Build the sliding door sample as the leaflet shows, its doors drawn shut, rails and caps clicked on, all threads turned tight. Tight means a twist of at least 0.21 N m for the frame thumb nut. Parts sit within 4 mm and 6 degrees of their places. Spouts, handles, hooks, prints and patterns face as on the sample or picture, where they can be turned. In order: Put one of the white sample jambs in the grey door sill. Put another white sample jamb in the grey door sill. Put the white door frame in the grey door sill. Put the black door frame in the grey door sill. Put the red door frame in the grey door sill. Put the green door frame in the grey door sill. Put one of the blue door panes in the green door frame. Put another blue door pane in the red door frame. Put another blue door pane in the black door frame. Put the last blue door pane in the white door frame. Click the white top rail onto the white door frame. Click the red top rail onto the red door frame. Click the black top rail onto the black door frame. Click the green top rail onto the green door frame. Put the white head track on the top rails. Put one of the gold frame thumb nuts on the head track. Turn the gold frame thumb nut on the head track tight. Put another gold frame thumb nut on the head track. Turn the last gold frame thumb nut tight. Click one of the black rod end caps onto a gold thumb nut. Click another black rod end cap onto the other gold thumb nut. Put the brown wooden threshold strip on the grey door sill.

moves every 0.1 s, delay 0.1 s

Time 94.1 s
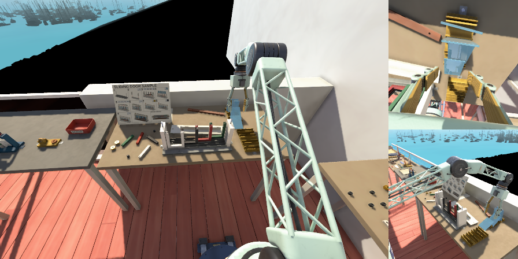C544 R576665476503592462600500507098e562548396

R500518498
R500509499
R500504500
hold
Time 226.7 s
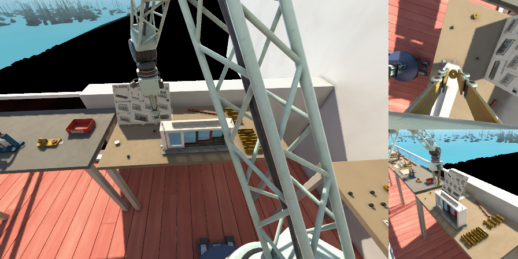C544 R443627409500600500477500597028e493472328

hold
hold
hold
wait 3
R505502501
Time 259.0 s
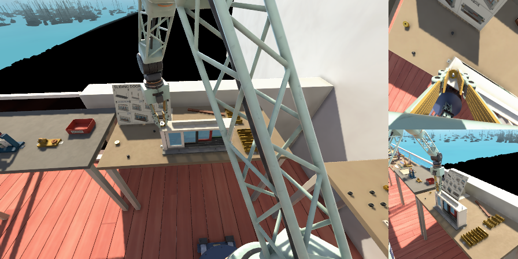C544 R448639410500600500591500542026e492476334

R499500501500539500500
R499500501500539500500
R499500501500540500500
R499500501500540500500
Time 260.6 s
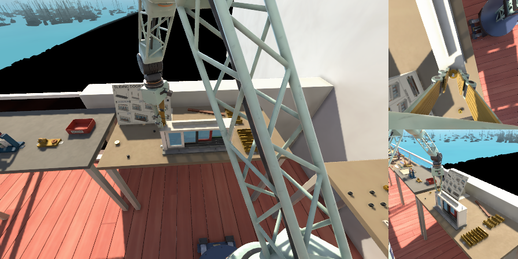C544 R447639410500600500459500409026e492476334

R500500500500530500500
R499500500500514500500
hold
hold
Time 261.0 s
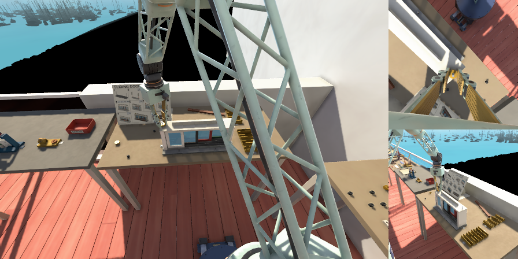C544 R447639410500600500426500433026e492476334

R500500500500500500511
hold
hold
hold
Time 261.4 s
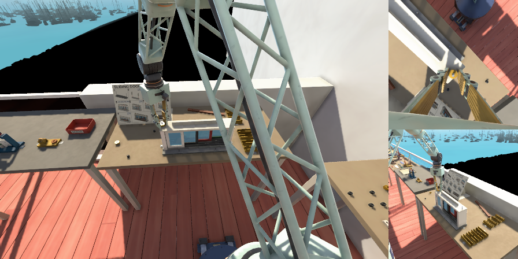C544 R447639410500600500425500434037e492476334

R500500500500497500500
R500500500500483500500
R500500500500468500500
R500500500500462500500
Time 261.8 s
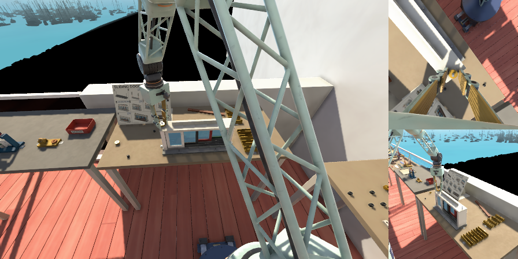C544 R447639410500600500439500421037e492476334

R500499500500461500500
R500499500500461500500
R500500500500461500500
R500501500500462500500
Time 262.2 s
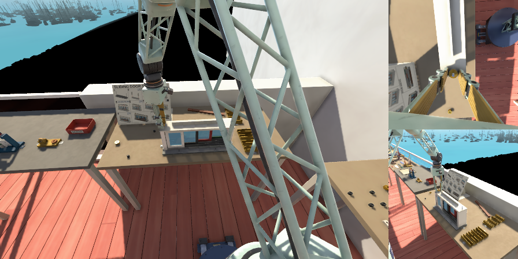C544 R447639410500600500495500400037e492476334

R500500500500462499500
R500500500500461499500
R500500500500461500500
R500500500500461500500
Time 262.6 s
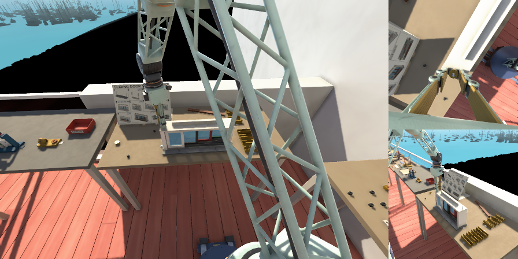C544 R447639410500600500552500415037e492476334

R500500500500461500500
R500500500500462500500
R500500500500462500500
R500500500500461500500
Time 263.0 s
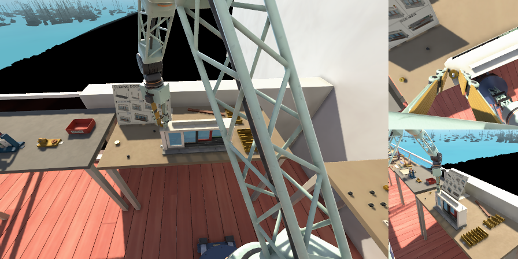C544 R447639410500600500591500459037e492476334

R500500500500461500500
R500500500500462500500
R500500500500462500500
R500500500500461499500
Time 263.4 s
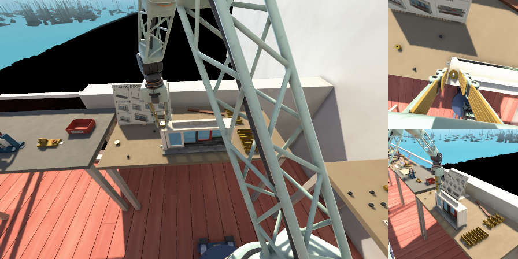C544 R447639410500600500598500518037e492476334

R500500500500461499500
R499500500500461500500
R500500500500462500500
R500500500500462500500
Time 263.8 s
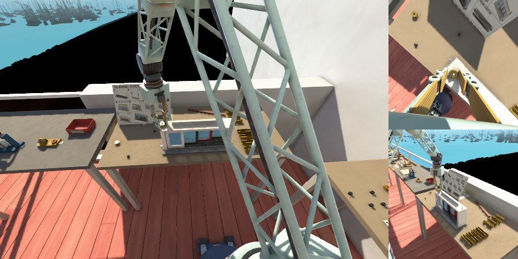C544 R447639410500600500570500571038e492476334

R500500500500461500500
R500500500500461500500
R500500500500464500500
R500500500500478500500
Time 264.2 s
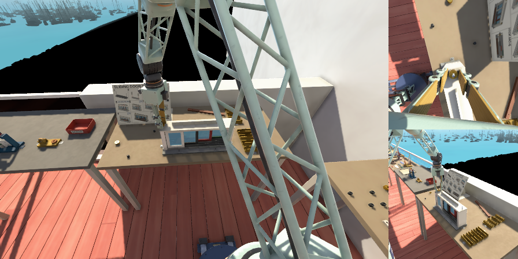C544 R447639410500600500518500598037e492476334

hold
hold
R500500500500501500462
hold
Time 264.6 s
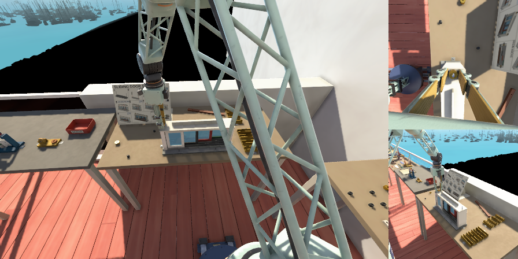C544 R447639410500600500505500600038e492476334

hold
hold
R500500500500503500500
R500500500500517500500
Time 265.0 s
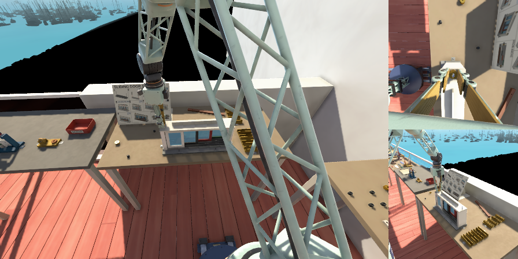C544 R447639410500600500506500600026e492476334

R500500500500532500500
R500500500500539500500
R500500500500540500500
R500500500500540500500
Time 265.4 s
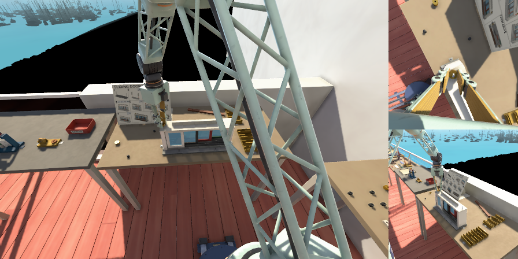C544 R447639410500600500552500585026e492476334

R500500500500540500500
R500500500500540500500
R500500500500540500500
R500500499500540500500
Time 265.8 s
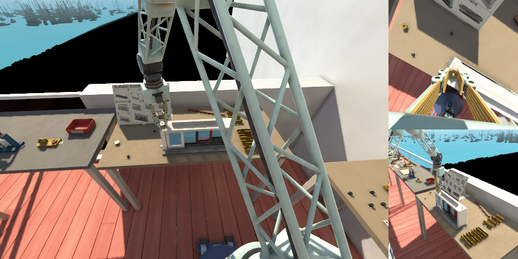C544 R447639410500600500592500539026e492476334

R500500499500540500500
R499500499500539500500
R499500499500539500500
R499500499500540500500
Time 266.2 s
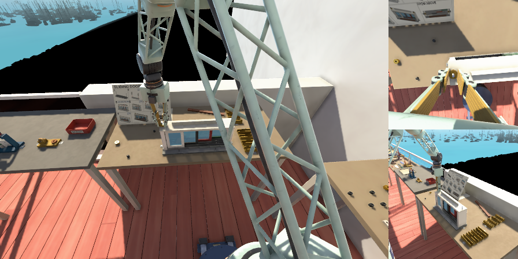C544 R447639410500600500598500478026e492476334

R499500500500540500500
R499500500500540500500
R499500500500540500500
R499500499500540500500
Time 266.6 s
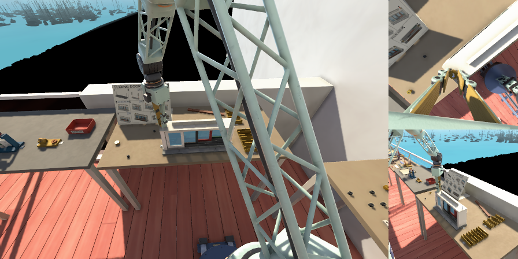C544 R448639410500600500566499425026e492476334

R499500500501540500500
R498500500501540500500
R498500500500540500500
R498500500500540501500
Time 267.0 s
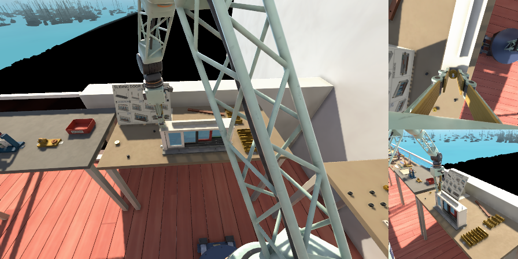C544 R448639410501600500510500401026e492476334

R499500500501540501500
R499500500501540500500
R499500500500531500500
R499500500499515501500
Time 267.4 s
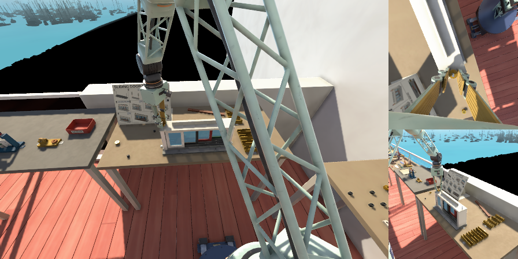C544 R447640410501600500455501411028e492476334

hold
hold
R500500500500501500512
hold
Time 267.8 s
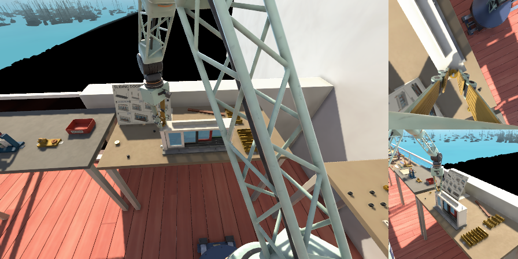C544 R447640410500600500449500414028e492476334

hold
hold
hold
hold
R500493500
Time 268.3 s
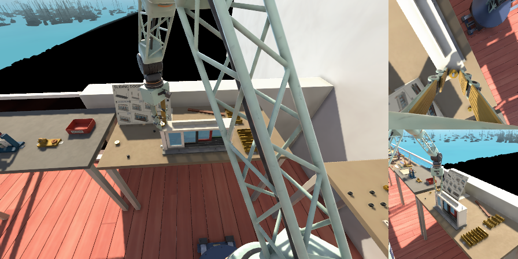C544 R447640410500600500448500415040e492476334

R500485500500500500503
R499474499
R496469500500498500500
R485472501500494499500
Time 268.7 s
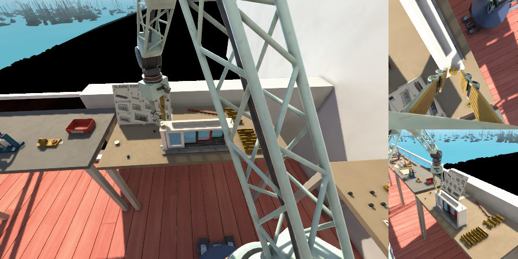C544 R447631410500600500448500414043e494473331

R472483502499491499500
R460498503499487499500
R453509503500483500500
R449518503500482500500
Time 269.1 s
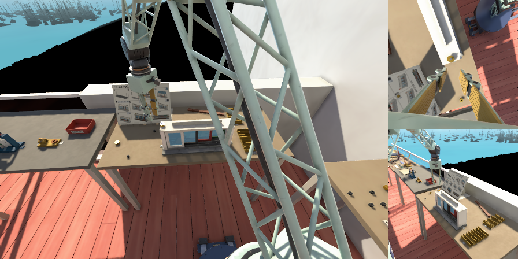C544 R433625411501600500463500407043e489474329

R450522503500483501500
R452525504500483501500
R453526504501483502500
R453528503501484502500
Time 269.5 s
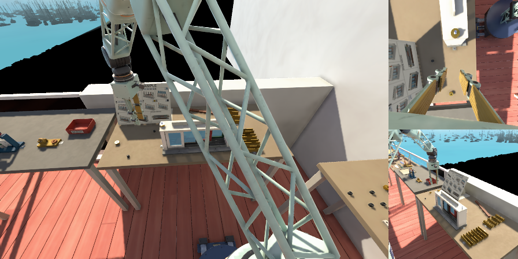C544 R411635412502600499489499401043e474486334

R455528503501484502500
R454529503501484502500
R455530504501484502500
R456531503501484502500
